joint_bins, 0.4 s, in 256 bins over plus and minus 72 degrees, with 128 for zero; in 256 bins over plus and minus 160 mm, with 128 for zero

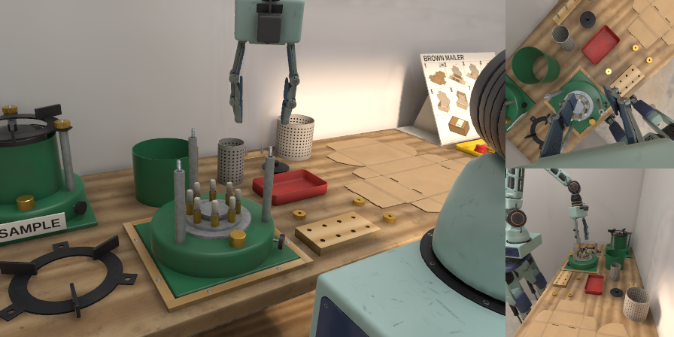R joints -50 7 -45 122 -4 43 37, 445 12 231, 19 -12 -98, -49 -87 1, 65. Torso joints 407. Base. Camera -112 361 398, 79 -48 -39, -50 -87 5

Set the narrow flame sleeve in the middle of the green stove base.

157 163 137 97 165 139 91 143 128 128 128 128
